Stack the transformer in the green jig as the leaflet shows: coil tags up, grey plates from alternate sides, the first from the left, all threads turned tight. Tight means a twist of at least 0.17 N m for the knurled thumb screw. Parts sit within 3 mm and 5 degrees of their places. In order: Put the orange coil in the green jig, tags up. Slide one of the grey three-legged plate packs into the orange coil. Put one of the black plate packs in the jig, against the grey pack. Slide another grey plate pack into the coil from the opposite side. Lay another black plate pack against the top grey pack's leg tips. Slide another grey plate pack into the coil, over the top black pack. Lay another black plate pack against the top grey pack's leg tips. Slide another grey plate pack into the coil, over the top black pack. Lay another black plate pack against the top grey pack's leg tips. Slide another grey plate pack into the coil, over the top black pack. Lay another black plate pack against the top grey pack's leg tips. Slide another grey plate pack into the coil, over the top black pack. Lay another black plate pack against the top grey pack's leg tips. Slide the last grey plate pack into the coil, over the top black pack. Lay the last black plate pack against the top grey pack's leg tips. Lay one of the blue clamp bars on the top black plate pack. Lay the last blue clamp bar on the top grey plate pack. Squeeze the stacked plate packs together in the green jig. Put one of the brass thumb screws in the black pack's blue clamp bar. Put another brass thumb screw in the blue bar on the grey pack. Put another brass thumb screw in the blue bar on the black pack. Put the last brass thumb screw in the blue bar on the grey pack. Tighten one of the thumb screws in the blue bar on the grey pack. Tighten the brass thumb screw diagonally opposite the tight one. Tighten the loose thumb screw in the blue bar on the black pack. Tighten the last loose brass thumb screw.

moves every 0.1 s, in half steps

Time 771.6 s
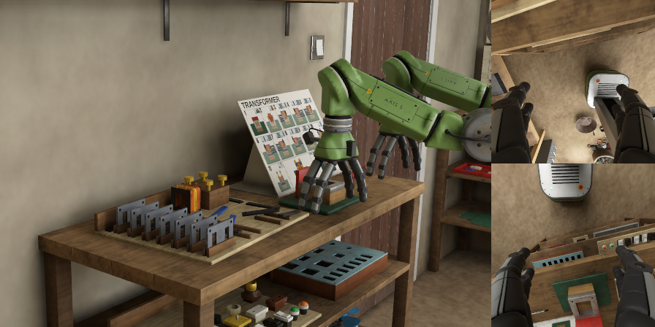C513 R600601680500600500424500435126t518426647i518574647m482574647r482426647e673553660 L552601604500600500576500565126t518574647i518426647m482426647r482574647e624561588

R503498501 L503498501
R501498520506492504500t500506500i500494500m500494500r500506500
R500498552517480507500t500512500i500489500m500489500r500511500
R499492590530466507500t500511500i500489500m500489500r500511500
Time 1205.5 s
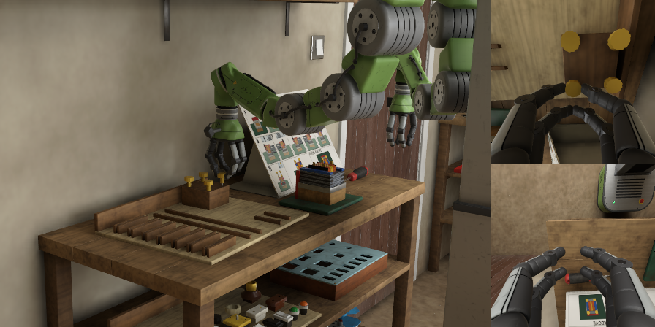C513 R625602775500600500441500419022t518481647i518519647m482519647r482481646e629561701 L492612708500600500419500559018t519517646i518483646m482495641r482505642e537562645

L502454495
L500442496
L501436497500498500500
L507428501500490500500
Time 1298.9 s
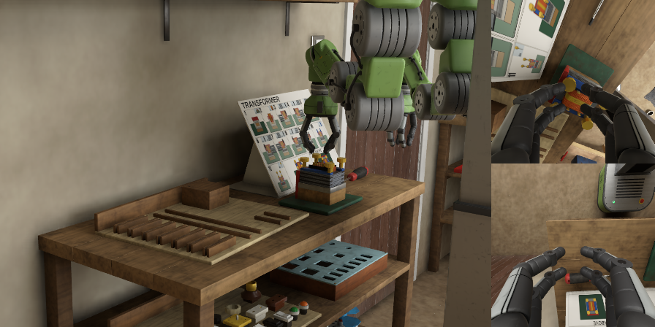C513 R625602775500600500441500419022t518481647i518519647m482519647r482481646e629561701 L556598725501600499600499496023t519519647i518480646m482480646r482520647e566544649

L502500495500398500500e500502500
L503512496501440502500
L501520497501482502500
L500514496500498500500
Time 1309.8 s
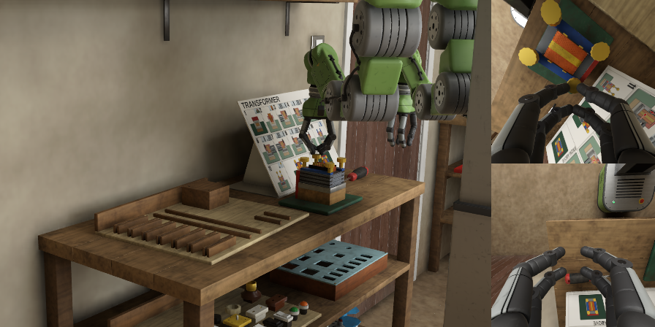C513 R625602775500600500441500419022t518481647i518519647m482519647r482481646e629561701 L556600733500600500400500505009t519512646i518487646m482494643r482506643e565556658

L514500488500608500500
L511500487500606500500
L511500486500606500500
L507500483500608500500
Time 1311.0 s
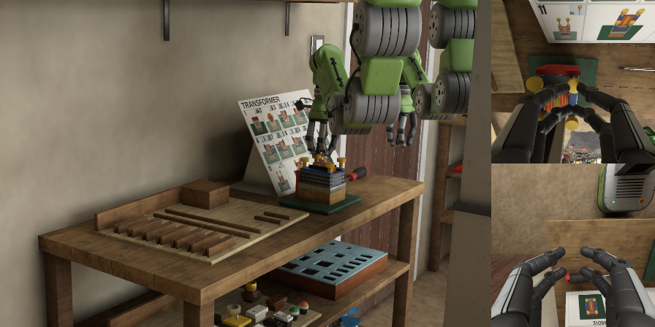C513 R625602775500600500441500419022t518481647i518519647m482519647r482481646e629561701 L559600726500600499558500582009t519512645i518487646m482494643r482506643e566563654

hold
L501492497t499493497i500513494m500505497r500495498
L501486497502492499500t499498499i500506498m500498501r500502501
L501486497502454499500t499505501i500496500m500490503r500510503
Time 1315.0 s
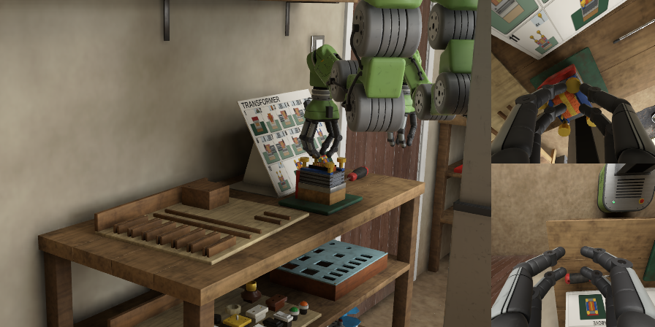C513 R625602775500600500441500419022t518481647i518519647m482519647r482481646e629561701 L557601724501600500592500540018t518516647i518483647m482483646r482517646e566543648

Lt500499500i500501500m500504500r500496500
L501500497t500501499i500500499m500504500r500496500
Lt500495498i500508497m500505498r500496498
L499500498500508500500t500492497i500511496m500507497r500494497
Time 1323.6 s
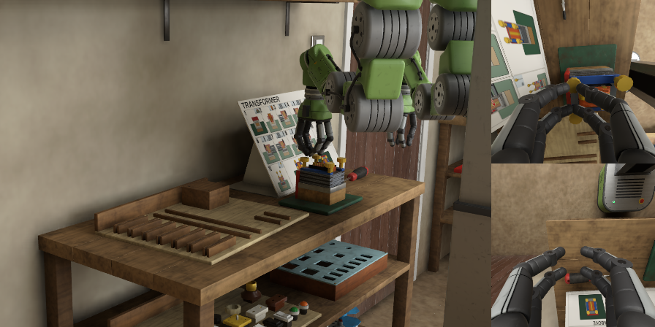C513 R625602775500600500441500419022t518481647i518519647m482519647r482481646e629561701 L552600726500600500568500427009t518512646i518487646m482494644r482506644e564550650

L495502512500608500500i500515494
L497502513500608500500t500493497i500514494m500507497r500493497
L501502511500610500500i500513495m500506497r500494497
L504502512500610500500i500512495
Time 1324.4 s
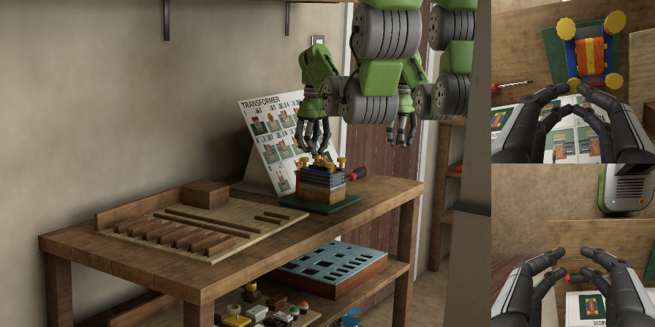C513 R625602775500600500441500419022t518481647i518519647m482519647r482481646e629561701 L553601732500600500422500437009t518512646i518487646m482494644r482506644e563553657

L514500502501608502500t500491497i500515494m500509496r500491496
L515500499500608500500
L516502496500608500500t500492496i500514494m500507496r500492496
L517502494500608500500t500494497i500512495m500506497r500494497
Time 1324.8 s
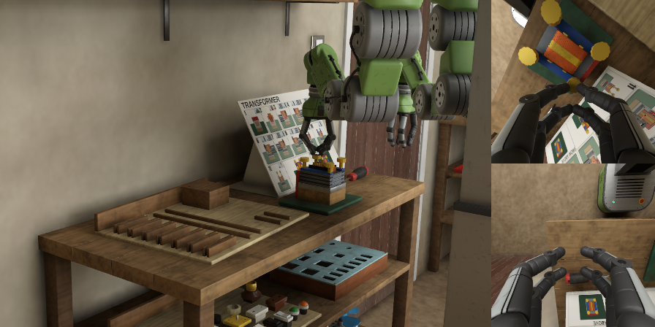C513 R625602775500600500441500419022t518481647i518519647m482519647r482481646e629561701 L556601733500600500400500505009t519512646i518487646m482494644r482506644e565556658

L515502490500608500500t500495498i500510496m500504499r500496499
L511500487500606500500m500504498r500496498
L511500486500606500500t499494498i500511496m500505498r500495498
L508502485500608500500
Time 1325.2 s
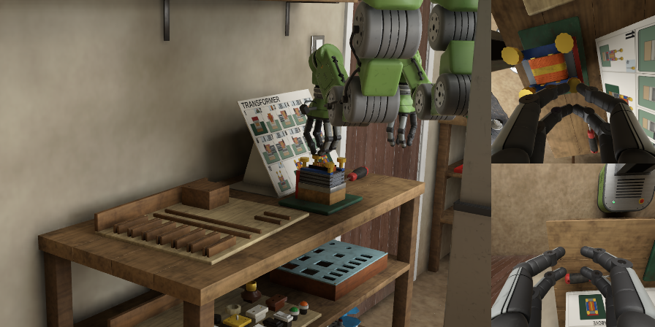C513 R625602775500600500441500419022t518481647i518519647m482519647r482481646e629561701 L559601731500600500435500576009t519512646i518487646m482494644r482506644e566559657

L504500482502608499500t500495498i500510496m500504498r500496498
L502502481502608499500t500496498i500510496r500497498e503508487
Re500498500 L500502482500608500500t500497498i500508497m500502499r500498499e499500485
L495502482500608500500
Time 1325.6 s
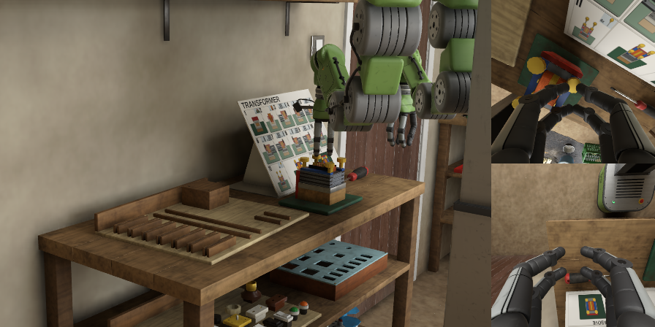C513 R625601775500600500441500419022t518481647i518519647m482519647r482481646e629560701 L560601728500600500523500597009t519511646i518487646m482494644r482507644e567561654

L495500487500582500500t500496499i500510497m500503499r500496499
L498500492500538500500t500493498i500513495m500507497r500493497
L501500497499510498500t500492497i500515494m500509496r500491496
Lt500493497i500513494m500507497r500493497
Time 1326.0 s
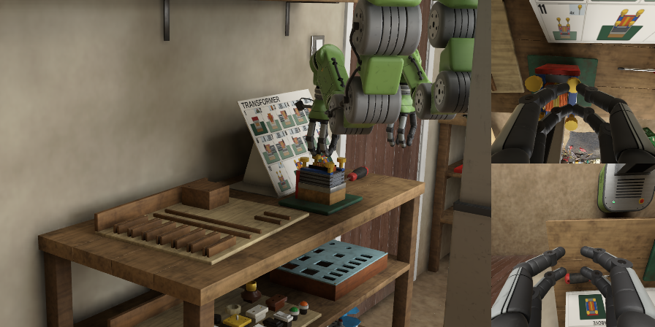C513 R625602775500600500441500419022t518481647i518519647m482519647r482481646e629560701 L559601726500600500557500582009t519511646i518487647m482494644r482506644e567563653

Lt500495498i500511495m500504498r500495498
L501498497t500496498i500510496m500503499r500497499
L501490497t500501499i500504498m500497500r500504500
L501488497502474499500t500506501i500496500m500490502r500511502
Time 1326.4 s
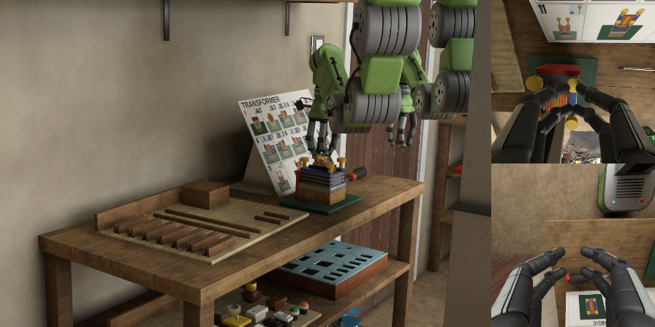C513 R625602775500600500441500419022t518481647i518519647m482519647r482481646e629560701 L559600726500600500555500584007t519511645i518489645m482492644r482508644e566562653

L500490496503432501500t500508501i500493500m500488502r500513502
L499496494500402500500t500507501i500492501m500490502
L500498496500394500500r500505501
L498498496500394500500
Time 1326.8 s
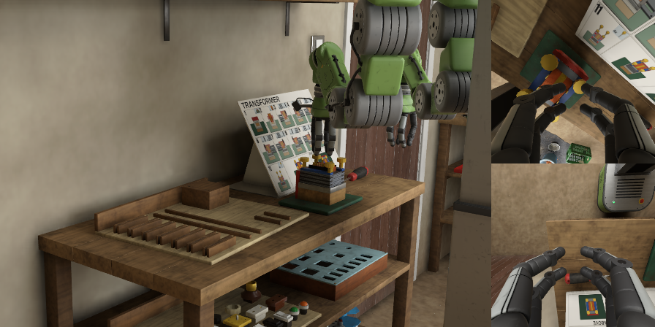C513 R625602775500600500441500419022t518481647i518519647m482519647r482481646e629560701 L559599726500600500485500599023t519520646i518481646m482481646r482519646e566559652

L500500496500394500500
L500498496500392500500
L500498496500392500500
L498498496500392500500
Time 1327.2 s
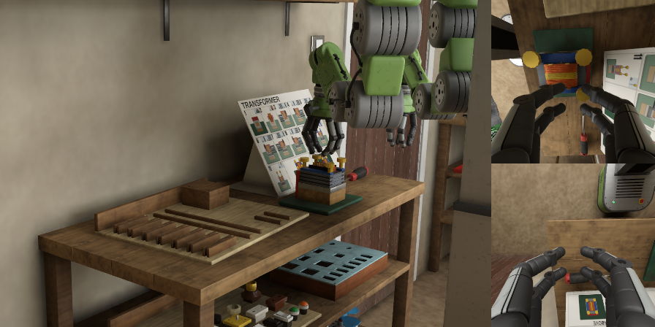C513 R625602775500600500441500419022t518481647i518519647m482519647r482481646e629560701 L558599726500600500417500556023t519520646i518480646m482481647r482519647e567555651

L498498496500394500500
L500498496500394500500
L500498496500394500500
L500498496500394500500
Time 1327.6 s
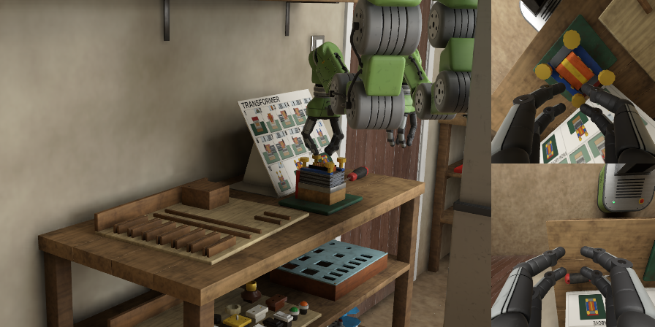C513 R625602775500600500441500419022t518481647i518519647m482519647r482481646e629560701 L558599725500600500402500478024t519520646i518480646m482481647r482519647e567550650

L498498496500392500500
L498500496500392500500
L500498496500394500500e499492498
L500498496502394499500
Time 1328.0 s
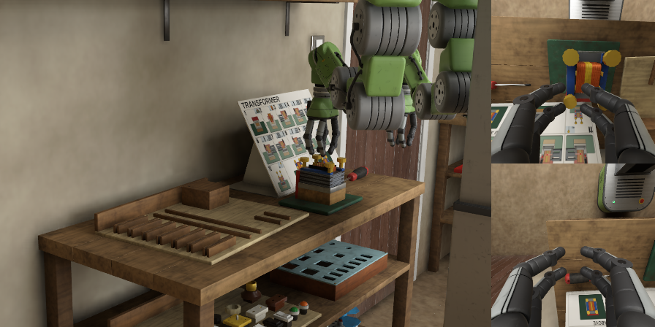C513 R625602775500600500441500419022t518481647i518519647m482519647r482481646e629560701 L558599725500600500450500414024t519520646i518480646m482481647r482519647e567547649

L498498496500392500500
L498498496500392500500e498490501
L500498496500394500500e500502500
L500500496500394500500e500504500
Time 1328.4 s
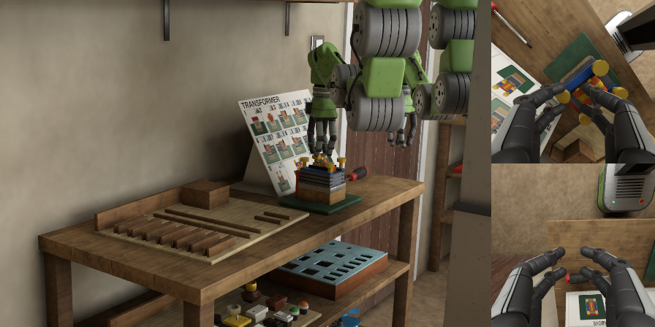C513 R625602775500600500441500419022t518481647i518519647m482519647r482481646e629561701 L558599725500600500529500404024t519520646i518480646m482481647r482519647e566545648

L498498496500392500500
L500498496500392500500e500498500
L500498496500394500500e500504500
L500500496500394500500e500506500
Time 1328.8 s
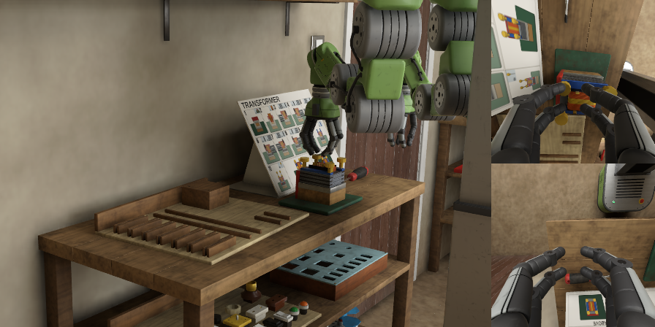C513 R625602775500600500441500419022t518481647i518519647m482519647r482481646e629561701 L557599725501600500590499456024t519520646i518480646m482481647r482519647e566545648

L498498496501392502500
L500498496500392500500
L501498497500394500500
L501502497500418500500
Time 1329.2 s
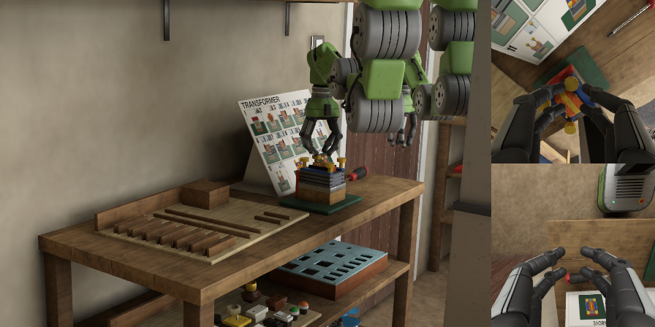C513 R625602775500600500441500419022t518481647i518519647m482519647r482481646e629561701 L557599725501600500594500534024t519520646i518480646m482481647r482519647e566541648

L501510497500460500500
L500512496
hold
hold
L501498497
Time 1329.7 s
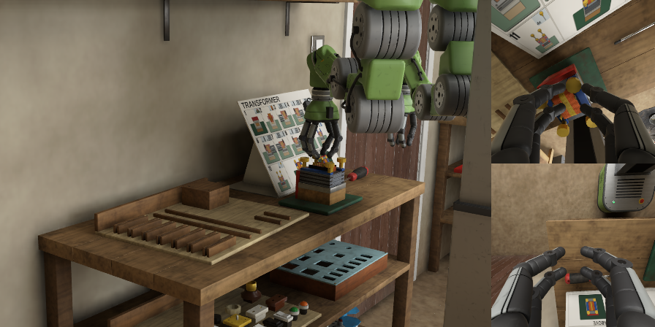C513 R625602775500600500441500419022t518481647i518519647m482519647r482481646e629561701 L557601724501600500590500543024t519520646i518480646m482481647r482519647e566541648

hold
Lt500495500i500505500m500505500r500495500
hold
Lt500495500i500505500m500505500r500495500
Lt500499499i500503499m500502499r500498499
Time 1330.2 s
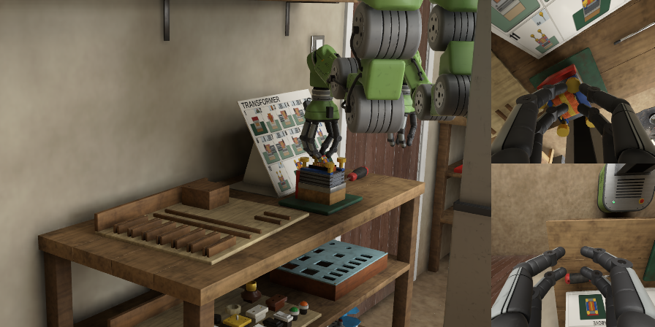C513 R625602775500600500441500419022t518481647i518519647m482519647r482481646e629561701 L557601724501600500591500543016t519515647i518483647m482486647r482515647e566541648

Lt500495498i500509497m500507497r500493497
Li500508497r500493497
Re499498503 L496500497500526500500t500495499i500509497m500507498r500493498e498514501
L491500496500572500500t500496499i500509497m500505498r500495498
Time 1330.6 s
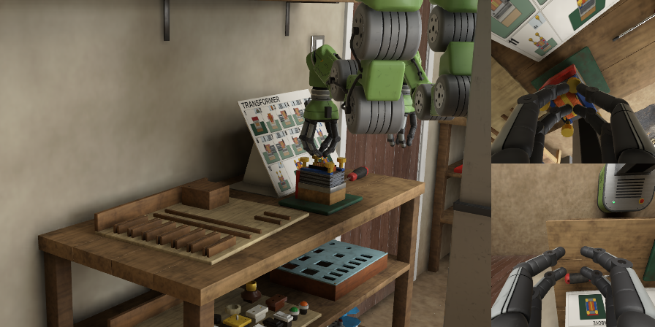C513 R625602775500600500441500419022t518481647i518519647m482519647r482481646e629561701 L556601724500600500596500528010t519512645i518486646m482492644r482507644e566542648

L485500497502602499500t500495498i500510496m500505498r500495498
L484502499502612499500t500494498i500511496m500505498r500495498
L484500504500614500500t500493497i500512495m500506498r500494498
L486500507500612500500i500514494m500507497r500493497
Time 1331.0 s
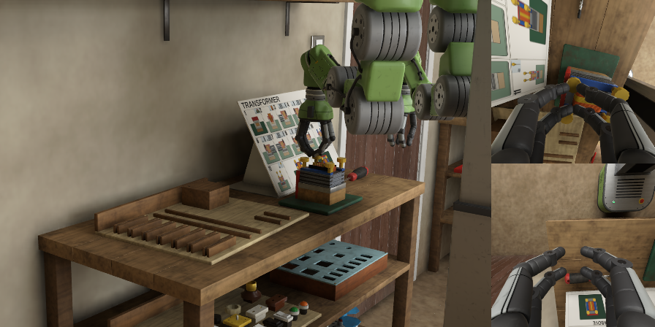C513 R625602775500600500441500419022t518481647i518519647m482519647r482481646e629561701 L552601725500600500585500447010t519512645i518487646m482494643r482506643e564546649

L489500510500612500500t500492497i500515494m500508497r500492497
L491500514500614500500
L497500515500614500500
L499500516500612500500
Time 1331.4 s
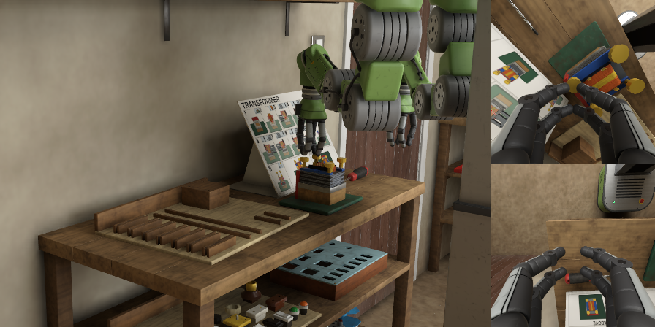C513 R625602775500600500441500419022t518481647i518519647m482519647r482481646e629561701 L550601728500600499515499401009t519512646i518487646m482494644r482506644e563548653

L503500514500612500500
L507500514502612499500
L511500512502612499500
L512500510503612501500
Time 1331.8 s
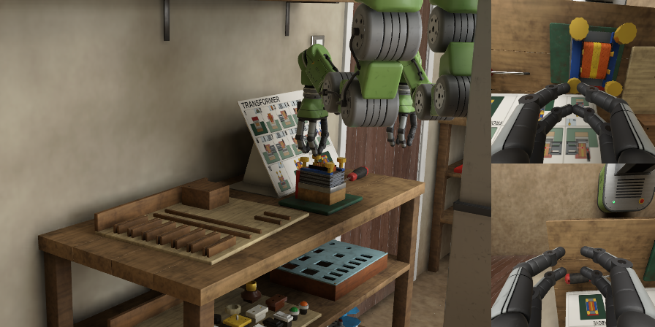C513 R625602775500600500441500419022t518481647i518519647m482519647r482481646e629561701 L552601732500600499435500424009t520513646i518488646m482494644r482506644e563550657

L514500509501614502500
L514500506500612500500
L517500503502612499500
L519500497502614499500
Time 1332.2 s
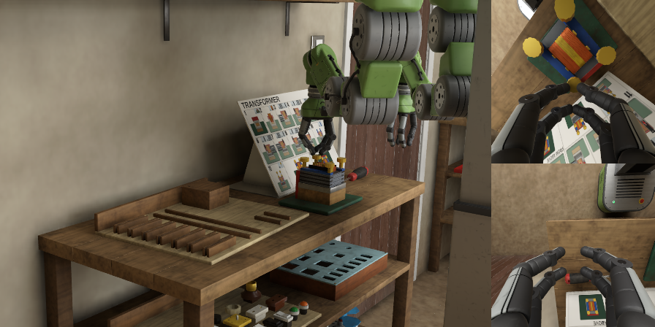C513 R625602775500600500441500419022t518481647i518519647m482519647r482481646e629561701 L555601734500600500401500488009t520512646i518488646m482494644r482506644e565553658

L513500495500588500500
L507500496500540500500
hold
Lt499492496i500513494m500506497r500494497
hold
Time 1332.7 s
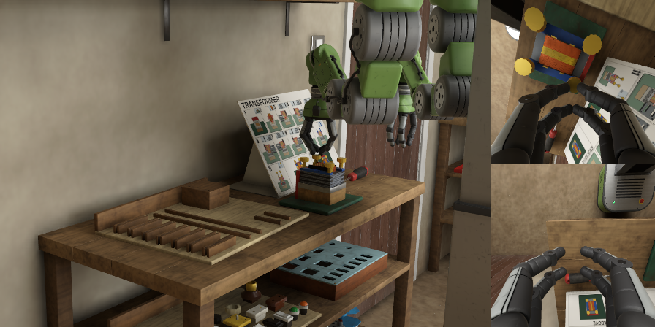C513 R625602775500600500441500419022t518481647i518519647m482519647r482481646e629561701 L557601733500600499404500528009t520512646i518488646m482494644r482506644e565555659

L500502496502514499500t499486493i500522489m500515492r500485492
L504504494502536499500t499477487i500533480m500526483r500474483
L505504493500548500500t499475486i500535477m500528481r500472481
L504504491500552500500t499474485i500536476m500528480r500471480
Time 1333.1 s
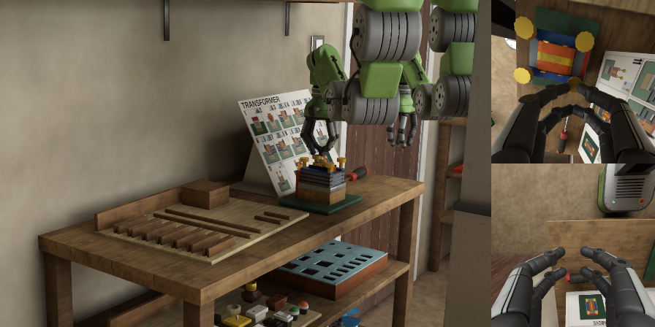C513 R625602775500600500441500419022t518481647i518519647m482519647r482481646e629561701 L558601733500600500412500548009t520512646i518488646m482495643r482505643e566556658

L504504491502554499500m500529480
L504504491502556499500i500537475
L504504491500556500500
L502504490500556500500
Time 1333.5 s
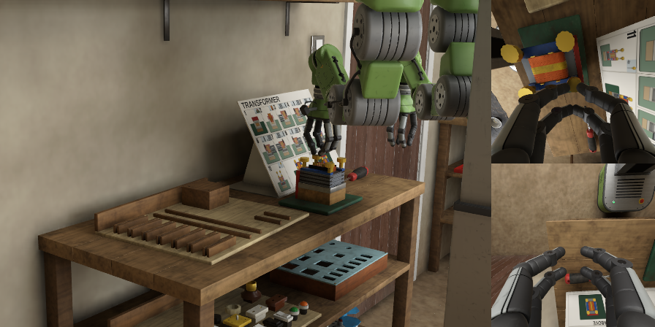C513 R625602775500600500441500419022t518481647i518519647m482519647r482481646e629561701 L559601732500600500438500579009t520512646i518487646m482495643r482505643e566558657

L502504490500556500500
L502504490500556500500
L500504491502554499500
L499504489502556499500
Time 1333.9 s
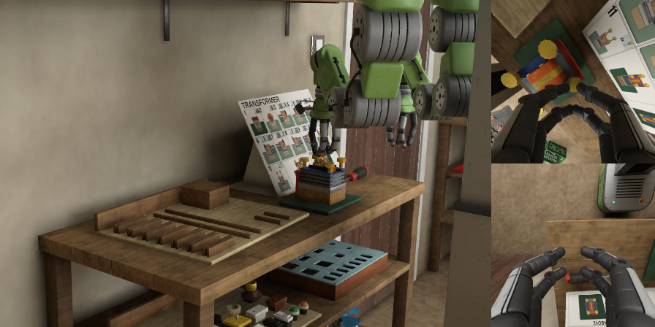C513 R625602775500600500441500419022t518481647i518519647m482519647r482481646e629561701 L560601730501600500474500597009t520512645i518487646m482495643r482505643e567560656

L499504489500556500500
L497504490500556500500
L496504493502548499500e501504493
L497504495502534499500
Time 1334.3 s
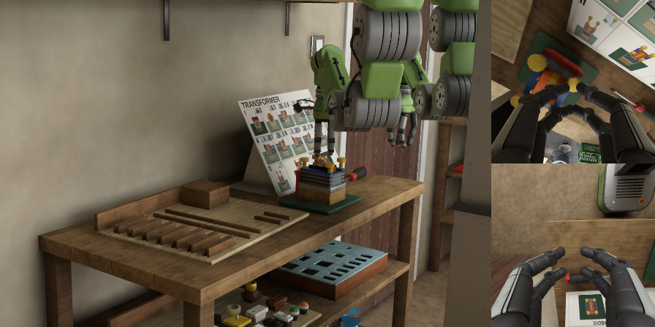C513 R625602775500600500441500419022t518481647i518519647m482519647r482481646e629561701 L560601728500600500512500599009t520512645i518487646m482495643r482505643e567561655

L496504497500524500500
L496504497500522500500
L496504497502522499500
L496504497502520499500
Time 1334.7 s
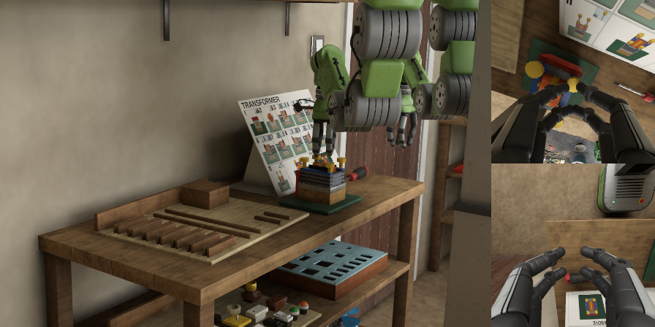C513 R625602775500600500441500419022t518481647i518519647m482519647r482481646e629560701 L560601727500600500527500596009t521511645i518486646m482495643r482505643e567562654

L496504497500516500500
L497504499500510500500
hold
hold
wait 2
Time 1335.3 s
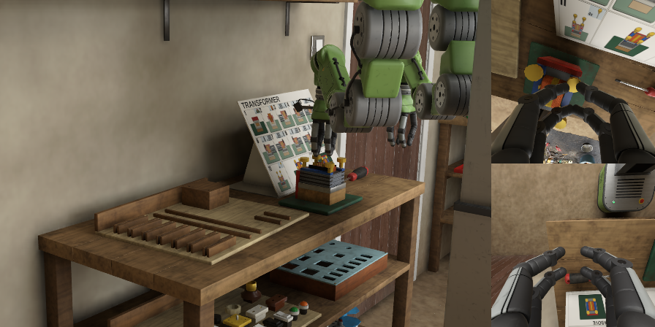C513 R625602775500600500441500419022t518481647i518519647m482519647r482481646e629560701 L560601727500600500532500595009t521512645i518487646m482495643r482505643e567562654

L496504497501518497500
L497504495501534497500
L495504496502540499500
L496504497502536499500
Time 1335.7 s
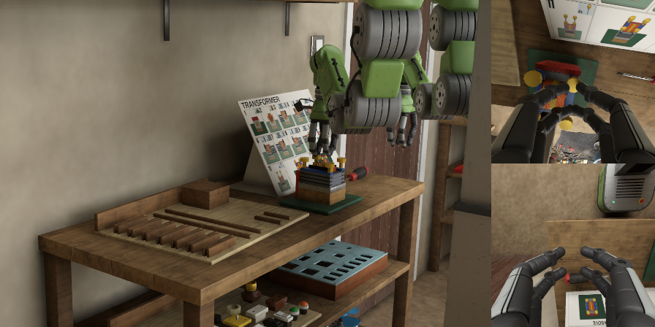C513 R625602775500600500441500419022t518481647i518519647m482519647r482481646e629560701 L559601726500600500550500587009t520511645i518487646m482495643r482505643e566563654

L496504497500522500500
hold
hold
hold
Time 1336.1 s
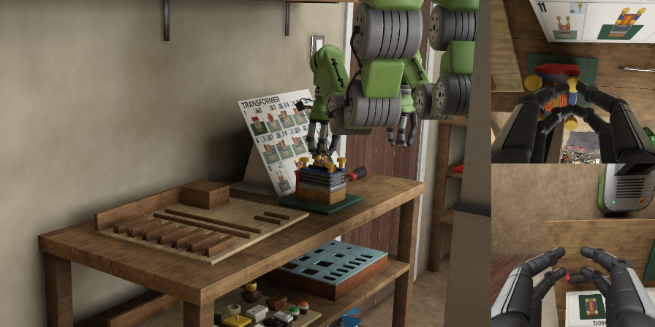C513 R625602775500600500441500419022t518481647i518519647m482519647r482481646e629560701 L559601726500600500557500583009t520511645i518486646m482495643r482505643e566563654

hold
L499500498500500500500
hold
hold
L499500498
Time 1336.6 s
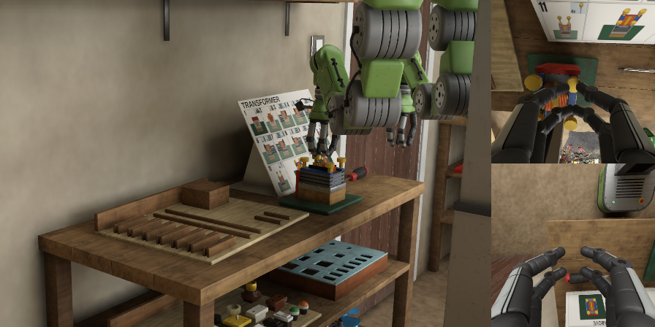C513 R625602775500600500441500419022t518481647i518519647m482519647r482481646e629560701 L559601726500600500556500583009t520511645i518487646m482495643r482505643e567563654

L501498497500500500500
hold
Lm500528480r500472480
Lm500527480r500473480
L501498497500500500500i500537476m500526481r500474481
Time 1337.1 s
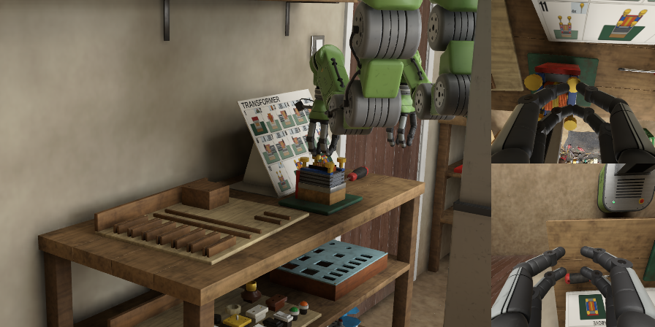C513 R625602775500600500441500419022t518481647i518519647m482519647r482481646e629560701 L559601726500600499555501584009t520511645i518487646m482495642r482505643e567563653

Lm500525481r500475481
hold
Lm500524482r500476482
Lt498476486m500523483r500477483
Lt499482490i500530483m500515490r500485490
Lt499495497i500512494m500496500r500503500
Lt499506501i500496500m500481505r500519505
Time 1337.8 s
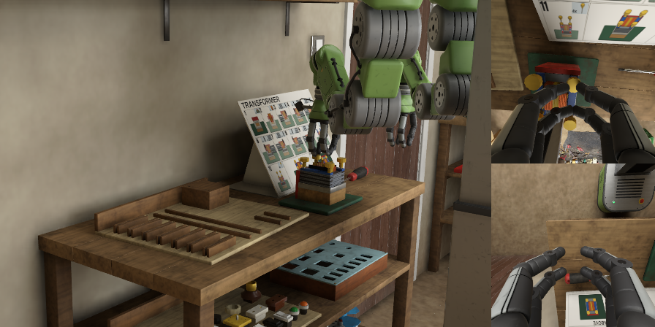C513 R625602775500600500441500419022t518481647i518519647m482519647r482481646e629560701 L559601726500600499554501584009t520512645i518487646m482494641r482506641e567563654

Lt499508502i500493501m500479506r500521506
Lt499509502i500492501m500485505r500515505
Lt499505501i500495501m500495502r500505502
L500486496502506499500t499501500i500499500m500501500r500499500
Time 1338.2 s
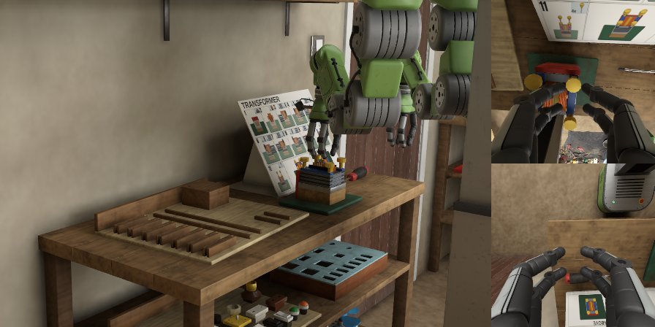C513 R625602775500600500441500419022t518481647i518519647m482519647r482481646e629560701 L559601726500600499555501584024t519520647i518480647m482475647r482524647e567563654

L500474496502504499500r500498500
L501480497502464499500m500503500r500498500
L501494497502418499500r500498500
L505500493500396500500m500502500r500498500
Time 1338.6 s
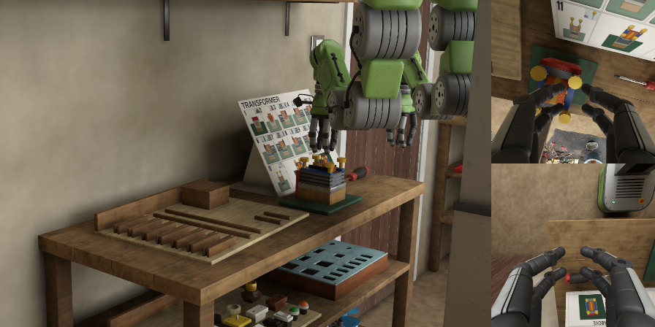C513 R625602775500600500441500419022t518481647i518519647m482519647r482481646e629560701 L559597726501600501529499596024t518520647i518480646m482478647r482522647e567560653

L510498488500394500500
L511498486500394500500m500501500
L511498486500392500500m500501500r500499500
L511498486500392500500m500501500
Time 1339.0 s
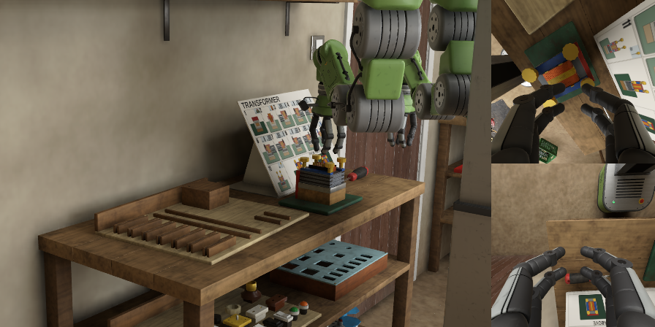C513 R625602775500600500441500419022t518481647i518519647m482519647r482481646e629560701 L561597724500600501450499587024t518520647i518480646m482479646r482521647e568557649

L511500486500394500500m500501500r500499500
L511500487499394498500m500501500r500499500
L513498486499392498500
L513498486500394500500
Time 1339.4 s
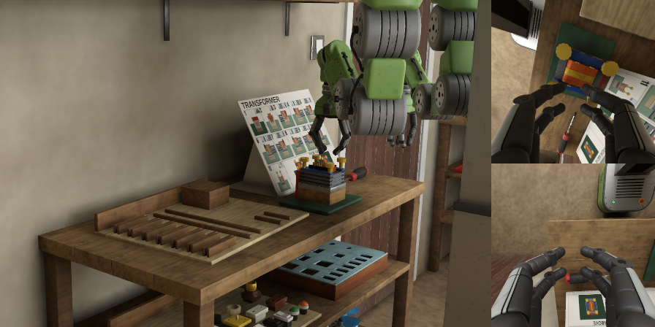C513 R625602775500600500441500419022t518481647i518519647m482519647r482481646e629560701 L564597722500600501402500522024t518520647i518480646m482480646r482520647e569552646

L511498487500394500500
L511498486500394500500
L511500486500394500500
L511498487499394498500
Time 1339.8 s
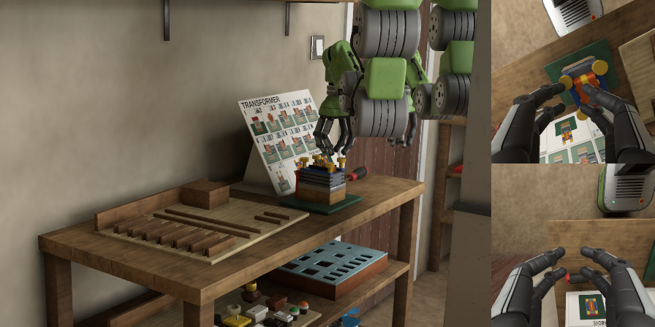C513 R625602775500600500441500419022t518481647i518519647m482519647r482481646e629560701 L566597719499600501417499444024t518520647i518480646m482480646r482520647e570548642

L513498486499394498500e504488494
L513498486500394500500e505498493
L511500486500394500500e504502494
L511500486500392500500e504504494
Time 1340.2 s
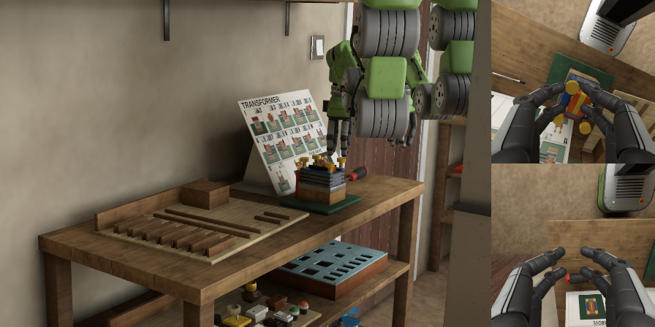C513 R625602775500600500441500419022t518481647i518519647m482519647r482481646e629560701 L569597717499600500484500401024t518520647i518480646m482480646r482520647e571546640

L511498487500392500500e504504494
L511498487500392500500e504506494
L511498486500394500500e504508494
L511498486500394500500e503506492
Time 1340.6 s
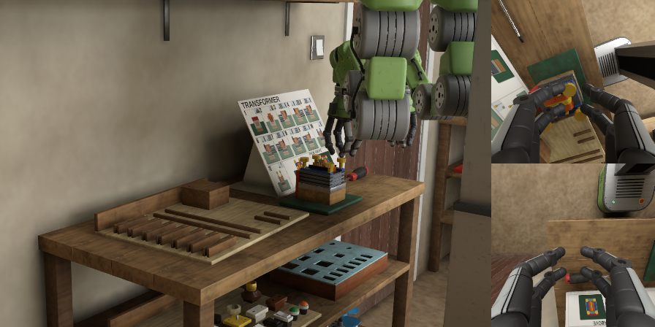C513 R625602775500600500441500419022t518481647i518519647m482519647r482481646e629561701 L571597714500600499561500421024t518520647i518480646m482480646r482520647e572548638

Re501498502 L511500487500394500500e503508492
L509498491500394500500e503504496
L504500494500394500500e499502498
L501498497500392500500e499496498
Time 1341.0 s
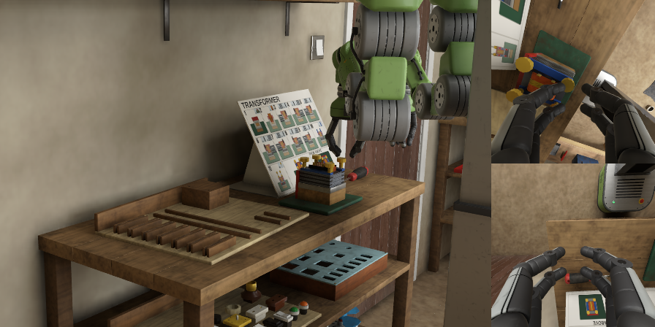C513 R625602775500600500441500419022t518481647i518519647m482519647r482481646e629560701 L573597713500600499600500490024t518520647i518480646m482480646r482520647e573549637

L499500498500396500500
L499510498500434500500
L500520496500476500500
L500514496
